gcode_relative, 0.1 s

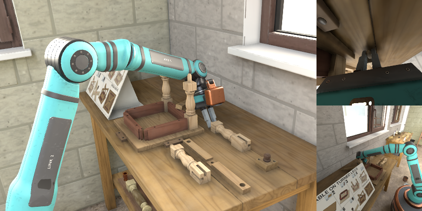R 780 247 20, 11 -57 -82, 98 18 0, 14. Base. Camera 333 -767 570, 21 90 -39, 97 -25 -7

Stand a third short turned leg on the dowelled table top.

G91 G1 X0.1 Y0.6 Z14.3 A1.5 B0.3 C0.0 S6.9
